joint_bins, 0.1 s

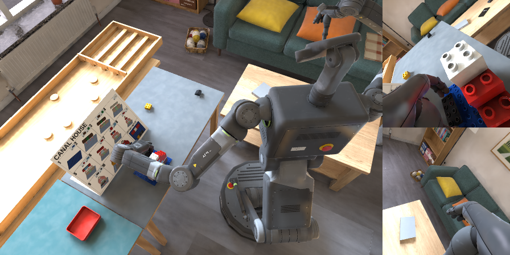R joints 100 47 -65 114 -106 101 -119, 452 -181 422, 0 0 -100, 100 0 0, 96, tips 15 -12 123, 21 106 124, 4 106 125, -13 107 122, -28 104 102. L joints -46 42 64 70 96 -87 -95, 69 659 39, -1 2 -100, -84 55 2, 65, tips 15 -6 124, 23 -86 125, 7 -86 125, -10 -43 56, -22 -41 51. Torso joints 314. Base. Camera -509 416 1207, 53 1 -85, -5 -100 -4

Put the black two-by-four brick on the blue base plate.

128 128 128 128 128 128 128 255 128 128 128 128 128 128 128 128 128 128 128 128 128 128 128 127 128 130 130 128 127 130 187 128 128 128 128 128 128 128 128 128 128 128 130 128 128 129 128 128 128 128
